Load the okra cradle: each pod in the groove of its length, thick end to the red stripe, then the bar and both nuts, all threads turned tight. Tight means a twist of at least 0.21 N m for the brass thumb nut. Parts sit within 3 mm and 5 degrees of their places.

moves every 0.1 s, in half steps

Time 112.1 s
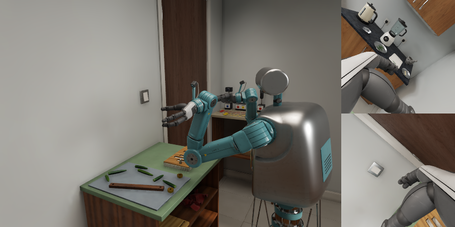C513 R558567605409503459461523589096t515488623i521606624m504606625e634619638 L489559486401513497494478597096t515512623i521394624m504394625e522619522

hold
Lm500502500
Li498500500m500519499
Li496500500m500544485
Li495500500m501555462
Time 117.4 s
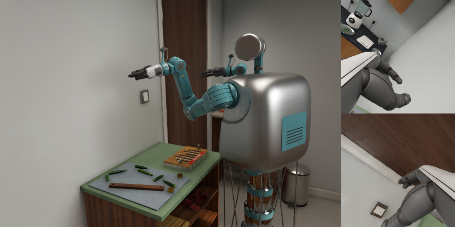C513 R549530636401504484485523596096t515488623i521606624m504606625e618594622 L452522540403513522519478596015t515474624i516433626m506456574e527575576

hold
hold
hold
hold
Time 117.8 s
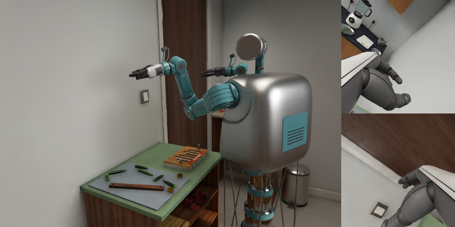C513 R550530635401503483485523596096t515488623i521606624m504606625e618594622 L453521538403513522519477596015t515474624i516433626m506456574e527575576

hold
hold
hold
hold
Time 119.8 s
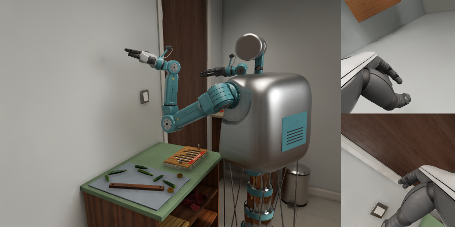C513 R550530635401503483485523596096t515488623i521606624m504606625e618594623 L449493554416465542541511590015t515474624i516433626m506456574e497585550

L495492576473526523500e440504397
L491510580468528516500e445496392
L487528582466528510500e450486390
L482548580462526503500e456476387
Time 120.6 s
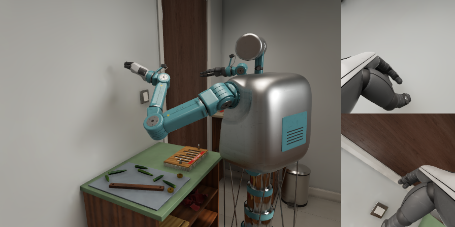C513 R550530635401503483485523596096t515488623i521606624m504606625e618594623 L440517585439496579568548555015t515474624i516433626m506456574e479577505

L452620507462506475500e490432402
L449622487463502472500e498428411
L451638478460500466500e502422421
L461674471450504459500e509426431
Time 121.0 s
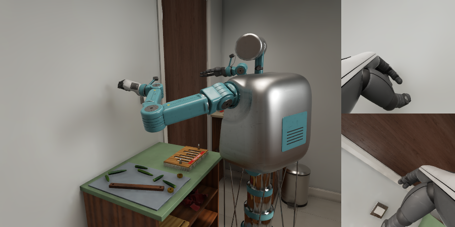C513 R550530635401503483485523596096t515488623i521606624m504606625e618594623 L431542583443526578578547542015t515474624i516433626m506456574e478562486

L470706457443506452500e513430438
L482710432445504450500
L490690402452496449500
L496664382459490451500e518436464
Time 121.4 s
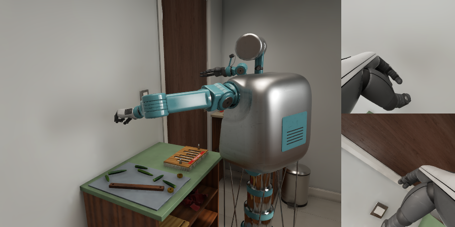C513 R550530635401503483485523596096t515488623i521606624m504606625e618594622 L427591565463573557593526526015t515474624i516433626m506456574e481547475

L502634374466486455500e519446471
L505606374473482463500
L509584381477480470500
L510562394481482474500
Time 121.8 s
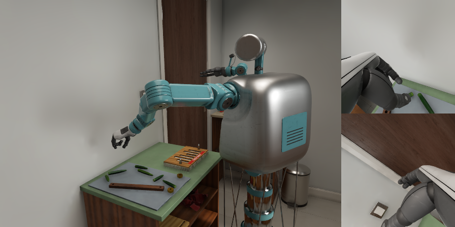C513 R550530635401503483485523596096t515488623i521606624m504606625e618594623 L429613538478590538593508535015t515474624i516433626m506456574e485536470

L509544411486484480500
L507530432490486484500
L505520453493490490500
L502508476
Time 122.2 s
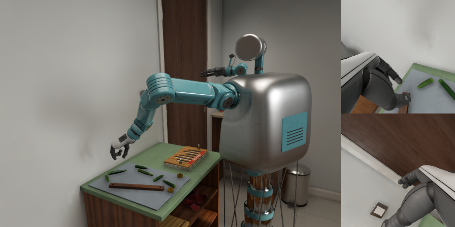C513 R550530635401503483485523596096t515488623i521606624m504606625e618594623 L431619525485594531591501542015t515474624i516433626m506456574e487531469

L500502492499498499500
hold
hold
L484512512
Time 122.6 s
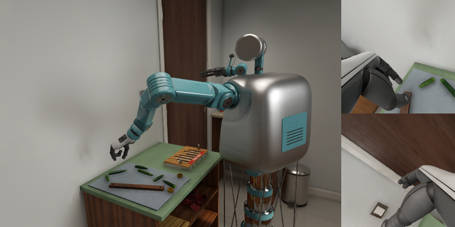C513 R550530635401503483485523596096t515488623i521606624m504606625e618594623 L431619525485594531590501543015t515474624i516433626m506456574e487531469

L465528522
L445544533
L433556539
L434564541
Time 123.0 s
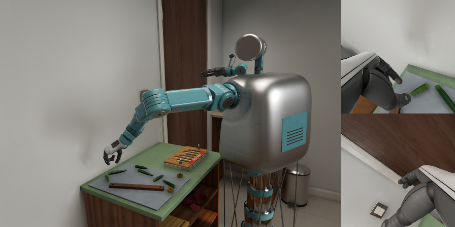C513 R550530635401504483485523596096t515488623i521606624m504606625e618594623 L419629532485594531590500543015t515474624i516433626m506456574e482545473

L440566538499502501500
L453558529
L468546519
L484528510
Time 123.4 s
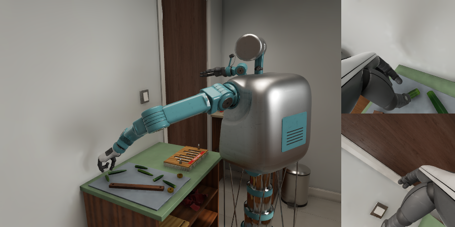C513 R550530635401504483485523596096t515488623i521606624m504606625e618594623 L410640537486594530591500542015t515474624i516433626m506456574e480562481

hold
hold
hold
hold
L500510500
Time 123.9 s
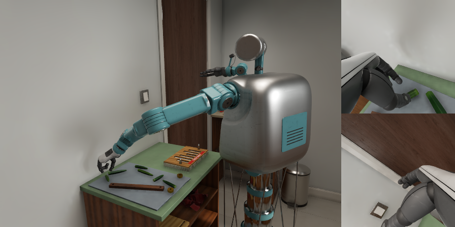C513 R550530635401503483485523596096t515488623i521606624m504606625e618594623 L410641537485594530591501542015t515474624i516433626m506456574e480563481

L499522499501498499500
L499530499
L497530500
L500528500
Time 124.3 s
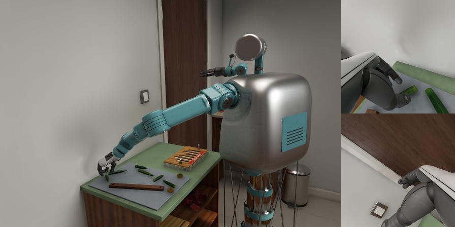C513 R550530635401503483485523596096t515488623i521606624m504606625e618594623 L410646537485594531590500543015t515474624i516433626m506456574e480567483

L500522500
L500516500
L500510500
hold
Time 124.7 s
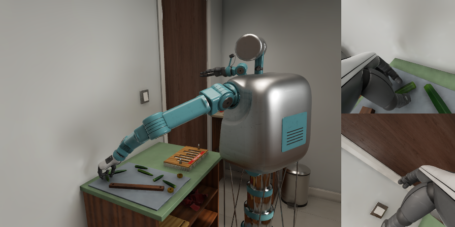C513 R550530635401503483485523596096t515488623i521606624m504606625e618594623 L409650537485594531590500543015t515474624i516433626m506456574e480570484

L500502500
Le498494504
hold
hold
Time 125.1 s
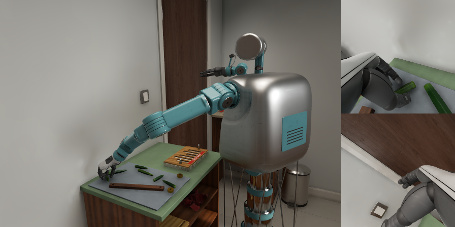C513 R550529635401503483485523596096t515488623i521606624m504606625e618593622 L409650537485594531590500543015t515474624i516433626m506456574e480569485

hold
hold
L500502500
hold
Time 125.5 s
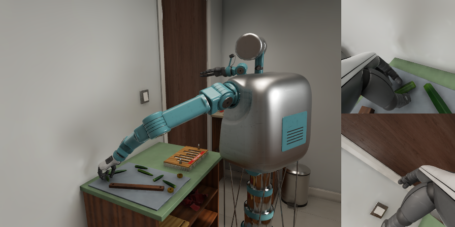C513 R550530635401503483485523596096t515488623i521606624m504606625e618594622 L409650537485594531590500543015t515474624i516433626m506456574e480569485

L500502500
L500502500
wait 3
L500502500
L500504500
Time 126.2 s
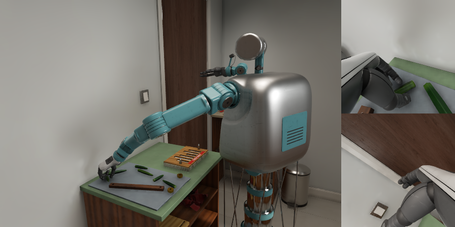C513 R550530635401503483485523596096t515488623i521606624m504606625e618594622 L409650537485594531590500543015t515474624i516433626m506456574e480569485

hold
hold
Lt500495500i500506500
hold
Li500506500
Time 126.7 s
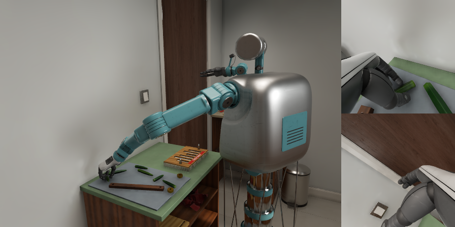C513 R550530635401503483485523596096t515488623i521606624m504606625e618594622 L409651537485594531590500543010t515471624i516436626m506456574e480570485

Lt500496500i501507500
Li500506500
Lt500496500i501507499
Lt500497499i501505498m500500499
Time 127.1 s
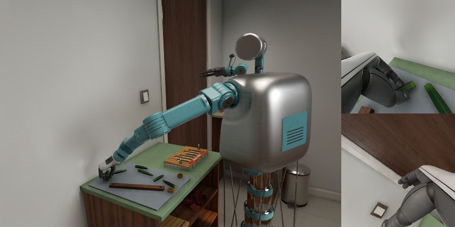C513 R550530635401503483485523596096t515488623i521606624m504606625e618594622 L409650537485594531590500543005t516469625i516441626m506456574e480569485

Lm500500497
L508494503
L520476509500504500500m500500497
L536460518500512500500t500496499i500503499m500500497
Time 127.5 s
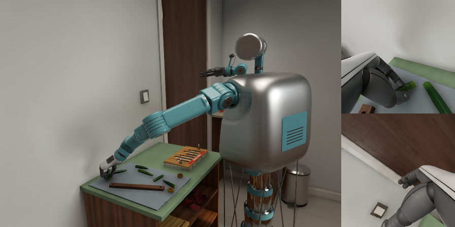C513 R550530635401503483485523596096t515488623i521606624m504606625e618594622 L411649538486594531591500542005t515469624i516442625m506456571e480568484

L557458528500524500500
L571468534500534500500
L574478534500538500500
L568482534500540500500
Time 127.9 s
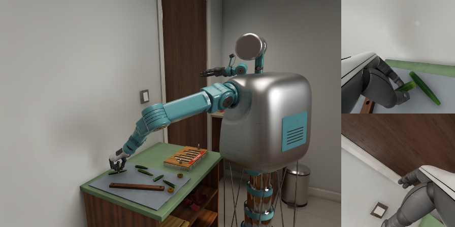C513 R550530635401503483485523596096t515488623i521606624m504606625e618594622 L425642545492594533598501522005t515469624i516442625m506456569e481559478

L564486533500540500500
L561490530501540499500
L559492527500540497500
L553492527500540500500
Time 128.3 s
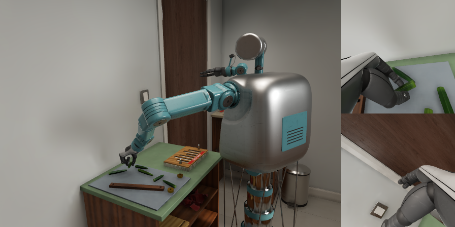C513 R550530635401503483485523596096t515488623i521606624m504606625e618594622 L439639551502594534600500493005t515469624i516442625m506456569e481553476

L553494527500540500500
L552496525500540500500
L549494525500540500500
L549494525501540499500
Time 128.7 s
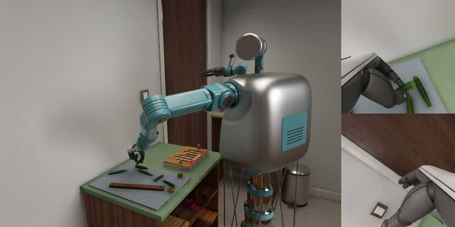C513 R550530635401503483485523596096t515488623i521606624m504606625e618594622 L450638556511594532593501464005t515469624i516442625m506456569e481551475

L549496525501540499500
L549496525500540500500
L549496525500540500500
L547496527500540500500
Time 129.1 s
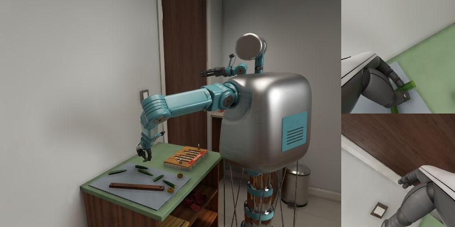C513 R550530635401503483485523596096t515488623i521606624m504606625e618594622 L461637562520594527579501439005t515469624i516442625m506456569e481551475

L547498527500540500500
L549498525500540500500
L547498524500540500500
L549500525499540499500
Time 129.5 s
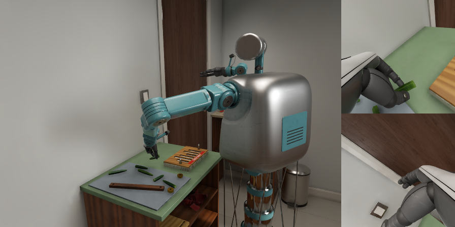C513 R550530635401503483485523596096t515488623i521606624m504606625e618594622 L471636567527594520558501419005t515469624i516442625m506456569e481554476

L549500525499540499500
L552500525500542500500
L552498525500542500500t501496499m500500499
L552500525500540500500
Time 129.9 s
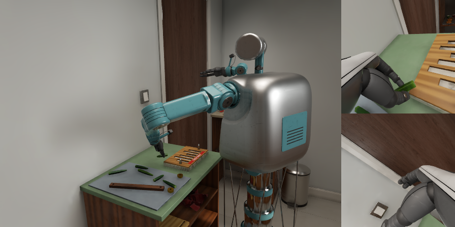C513 R550530635401503483485523596096t515488623i521606624m504606625e618594622 L482636572532594511532500405005t515469624i516442625m506456569e480559479

L552500528500540500500
L554500528500540500500
L556500530500540500500
L557500528500540500500
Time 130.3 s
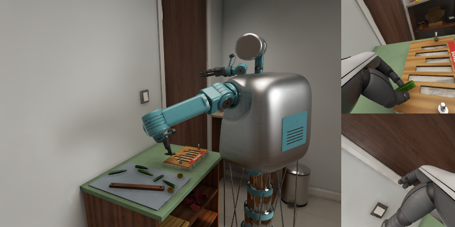C513 R550530635401503484485523596096t515488623i521606624m504606625e618594622 L494636577534594501503500400005t516469624i516442625m506456568e480567485

L560500531501540499500
L564502533500540500500
L567502536500540500500e500538558
L570504536500538500500e501536562
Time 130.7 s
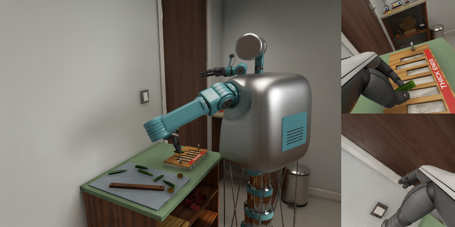C513 R550530635401503484485523596096t515488623i521606624m504606625e618594622 L507637584533594492474500403005t516469624i516442625m506456568e480576496

L574506537500536500500e507536565
L571506534500532500500
L560506528500524500500
L539506518500514500500
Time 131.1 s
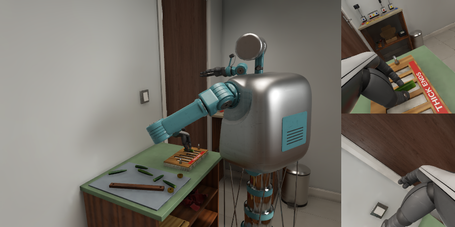C513 R550530635401503484485523596096t515488623i521606624m504606625e618594622 L520638590531594485454500411005t516469624i516442625m506456568e482583508

L517504509500506500500
hold
hold
hold
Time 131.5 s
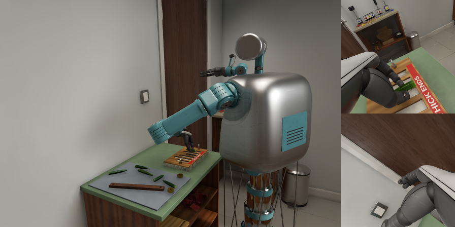C513 R550530635401503483485523596096t515488623i521606624m504606625e618594622 L523638591530594483450500413005t516469624i516442625m506456568e482584510

L500510503500502500500
L500520506
L501524504501502499500
L499522501
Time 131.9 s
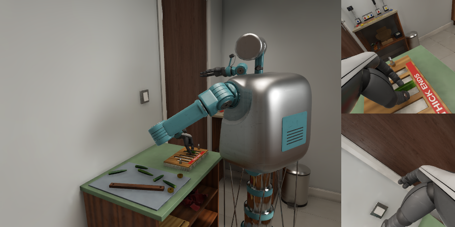C513 R550530635401503483485523596096t515488623i521606624m504606625e618594622 L523642592530594483449501414005t516469624i516442625m506456568e483586511

L500516500
L500510500
L500506500
L500504500
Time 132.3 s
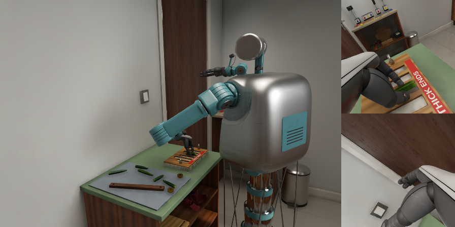C513 R550530635401503483485523596096t515488623i521606624m504606625e618594622 L523644592530594483449501414005t516469624i516442625m506456568e484587512

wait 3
Lt500498500i500501500
Lt500501500i500501500
Li500499500
Lt500502500i500498500
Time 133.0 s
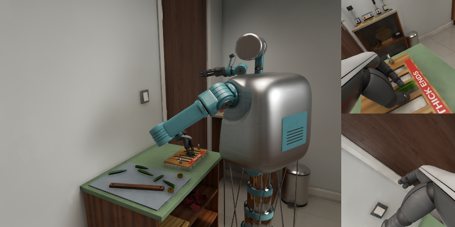C513 R550530635401503483485523596096t515488623i521606624m504606625e618594622 L523644592530594484449501414007t516470624i516441626m506456568e484587512

Lt500502500i500497500
hold
Lt500500499i499496500m500500502
Lt500498500
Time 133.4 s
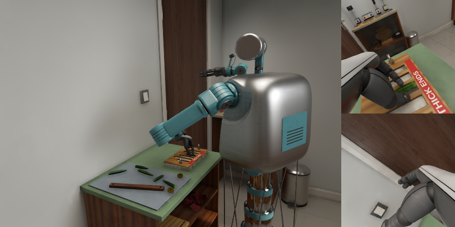C513 R550530635401503483485523596096t515488623i521606624m504606625e618594622 L523644592530594484449501414010t515472624i516438626m506456569e484587512

L500496500m500500502
L500492500m500500502
L500482500m500500502
L500472500m500500502
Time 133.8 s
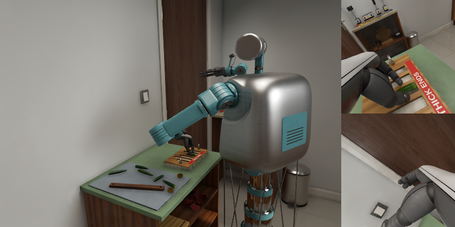C513 R550530635401503483485523596096t515488623i521606624m504606625e618594622 L523643592530594484449501414009t515470624i515436626m506456571e484586511

L500466500m500500502
L500466500m500500502
L500474500
hold
